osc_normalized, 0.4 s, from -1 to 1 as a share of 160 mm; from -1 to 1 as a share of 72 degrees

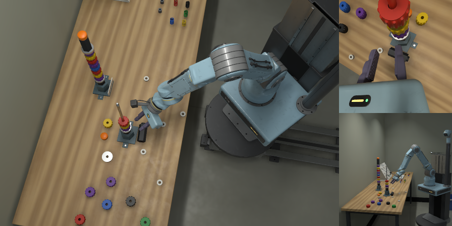R 575 -167 868, 73 -13 -68, -19 -98 -2, 34. Base. Camera 760 268 2211, -21 -27 -94, -80 60 1

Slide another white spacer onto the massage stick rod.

[0.100, 0.312, -0.424, -0.003, 0.003, -0.135, 0.05, 0.000, 0.000, 0.000]
